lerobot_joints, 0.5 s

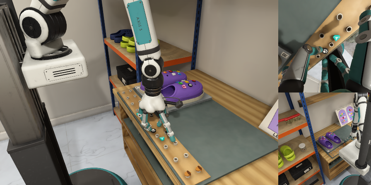R joints 38 39 128 0 13 153, 361 -236 52, 0 0 -100, -98 18 0, 30, tips 0 -23 147, 112 -36 129, 13 18 147, -13 19 147, -113 -37 129. Torso joints 824. Base. Camera 84 -767 541, 34 80 -49, 91 -41 -5
{"j1.pos": 38.1, "j2.pos": 39.2, "j3.pos": 128.0, "j4.pos": -0.2, "j5.pos": 12.7, "j6.pos": 152.5, "grip.pos": 19, "thumb_x.pos": 0.0, "thumb_y.pos": -23.0, "thumb_z.pos": 146.9, "index_x.pos": 112.5, "index_y.pos": -36.3, "index_z.pos": 129.0, "middle_x.pos": 13.4, "middle_y.pos": 18.4, "middle_z.pos": 146.8, "ring_x.pos": -13.1, "ring_y.pos": 18.5, "ring_z.pos": 146.6, "little_x.pos": -112.9, "little_y.pos": -36.7, "little_z.pos": 129.1, "t1.pos": 823.5, "forward.pos": 0.0, "left.pos": 0.0, "turn_left.pos": 0.0}

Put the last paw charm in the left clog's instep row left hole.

{"j1.pos": 38.4, "j2.pos": 42.6, "j3.pos": 126.6, "j4.pos": -0.2, "j5.pos": 10.7, "j6.pos": 152.3, "grip.pos": 19, "thumb_x.pos": 0.0, "thumb_y.pos": -22.8, "thumb_z.pos": 146.8, "index_x.pos": 111.9, "index_y.pos": -36.7, "index_z.pos": 129.4, "middle_x.pos": 13.4, "middle_y.pos": 18.5, "middle_z.pos": 146.7, "ring_x.pos": -13.1, "ring_y.pos": 18.7, "ring_z.pos": 146.5, "little_x.pos": -112.3, "little_y.pos": -36.8, "little_z.pos": 129.0, "t1.pos": 823.5, "forward.pos": 0.0, "left.pos": 0.1, "turn_left.pos": 0.0}
